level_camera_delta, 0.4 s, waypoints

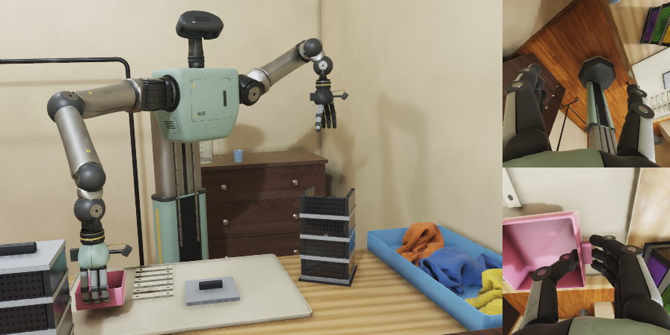R -417 524 1146, 1 100 0, 18 0 -98, 13, tips 0 -16 144, 23 14 146, 0 15 146, -23 14 146. L 282 160 1842, 1 100 0, -43 0 -90, 126, tips 0 76 145, 23 -74 147, 0 -74 147, -23 -74 147. Base. Camera 607, -1 17 99, 100 3 0

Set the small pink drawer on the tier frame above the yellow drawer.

R504497502501500500487t500523488i500488496m500490497r500489496 L505502502500501501500 B550590413
